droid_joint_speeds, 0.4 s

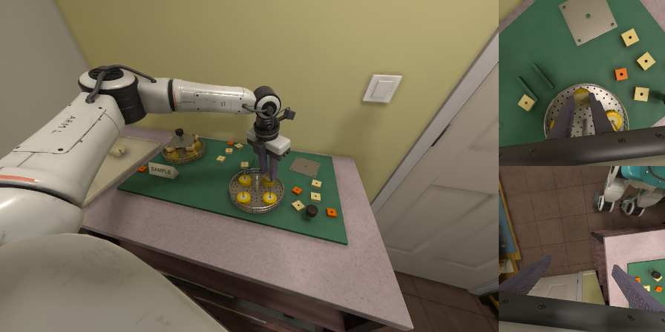R joints 147 52 -121 98 -55 103 -140, 397 -300 263, 0 0 -100, 0 100 0, 128. L joints 105 41 -108 91 -84 75 34, 546 213 46, 16 -4 -99, -26 -97 -1, 29. Torso joints 366. Base. Head 32 39. Camera 141 44 432, 66 41 -63, 52 -85 0

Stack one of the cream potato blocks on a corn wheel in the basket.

[0.00, 0.00, 0.00, 0.00, 0.00, 0.00, 0.00, 0.00, -0.05, 0.00, -0.02, 0.00, -0.04, -0.05, 0.01, 0.80, 0.000, 0.000, 0.000, 0.000, 0.00, 0.00]
